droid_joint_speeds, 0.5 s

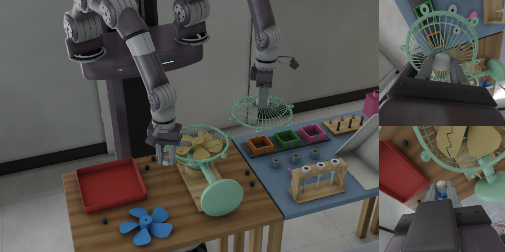R joints -20 38 41 65 1 37 -132, 477 -32 885, -1 0 -100, 48 88 0, 26. L joints 23 32 7 117 0 25 -143, 384 328 967, -1 0 -100, 87 -49 0, 42. Torso joints 763. Base. Camera 1607 -294 1792, -79 24 -56, 30 95 -3

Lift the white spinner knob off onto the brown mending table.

[0.08, 0.70, -0.06, -0.42, 0.02, -0.21, 1.03, 1.00, 0.00, 0.00, 0.00, 0.01, 0.00, 0.00, 0.00, 0.66, 0.000, 0.000, 0.000, 0.000]
